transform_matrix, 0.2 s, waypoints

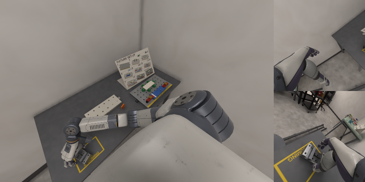R 389 149 54, 0 -1 -100, -38 92 0, 68, tips 15 5 125, 24 88 126, 6 89 125, -10 40 66, -22 39 59. L 332 511 484, 0 0 -100, -100 0 0, 96, tips 15 12 123, 21 -106 124, 4 -106 125, -13 -107 122, -28 -104 102. Base. Head -45 50. Camera 105 -54 720, 45 -45 -77, -71 -71 0
right matrix: -0.924 -0.382 -0.004 0.389 -0.382 0.924 -0.005 0.149 0.005 -0.003 -1.000 0.054; gripper: 0.068; thumb: 0.015 0.005 0.125; index: 0.024 0.088 0.126; middle: 0.006 0.089 0.125; ring: -0.010 0.040 0.066; little: -0.022 0.039 0.059
left matrix: 0.000 -1.000 0.000 0.332 -1.000 0.000 0.001 0.511 -0.001 0.000 -1.000 0.484; gripper: 0.096; thumb: 0.015 0.012 0.123; index: 0.021 -0.106 0.124; middle: 0.004 -0.106 0.125; ring: -0.013 -0.107 0.122; little: -0.028 -0.104 0.102
base: 0.000 0.000 0.000
head: -0.784 0.874

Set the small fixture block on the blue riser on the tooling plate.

right matrix: -0.921 -0.389 -0.012 0.388 -0.389 0.921 -0.005 0.149 0.013 0.000 -1.000 0.026
left matrix: 0.000 -1.000 -0.001 0.332 -1.000 0.000 0.001 0.511 -0.001 0.001 -1.000 0.484
base: 0.000 0.000 0.001
head: -0.781 0.874
